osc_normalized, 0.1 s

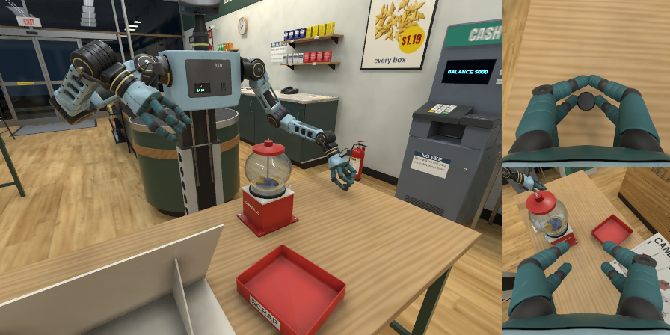R 514 -259 386, 36 64 -68, 87 -49 0, 46, tips 19 -31 131, 19 31 131, -19 31 131, -19 -31 131. L 538 417 58, 67 0 -74, 0 -100 0, 0, tips 19 9 126, 19 -4 125, -19 -20 131, -19 20 131. Base. Camera 1100 -417 519, -78 49 -38, 53 85 -1

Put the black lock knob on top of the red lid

[0.000, 0.000, 0.000, 0.000, 0.000, 0.000, 0.18, 0.000, 0.000, 0.000, 0.000, 0.000, 0.000, 0.000, 0.000, 0.000, 0.000, 0.000, 0.000, -0.007, -0.070, 0.118, 0.001, 0.001, -0.018, 1.00, 0.000, 0.000, 0.000, 0.000, 0.000, 0.000, 0.000, 0.000, 0.000, 0.000, 0.000, 0.000, 0.000, 0.000, 0.000]
